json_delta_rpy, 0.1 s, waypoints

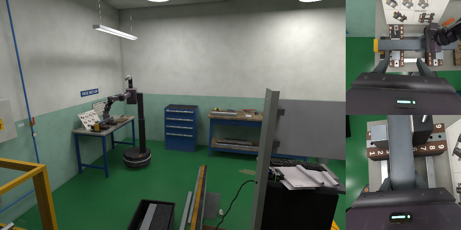R 511 130 122, 17 47 -87, 94 -34 0, 55. L 456 251 303, 45 -22 -87, -43 -90 0, 75. Base. Camera -345 3408 1052, -10 -96 -25, -99 10 0

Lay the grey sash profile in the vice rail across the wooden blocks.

{"right": {"rotation": {"roll": 0.3, "pitch": -0.1, "yaw": 0.8}, "grip": 0.41}, "left": {"position": {"x": -0.3, "y": -0.5, "z": 0.4}, "rotation": {"roll": 0.5, "pitch": -0.2, "yaw": 0.4}}, "base": {"forward": -0.2, "left": -0.3, "turn_left": 0.0}}
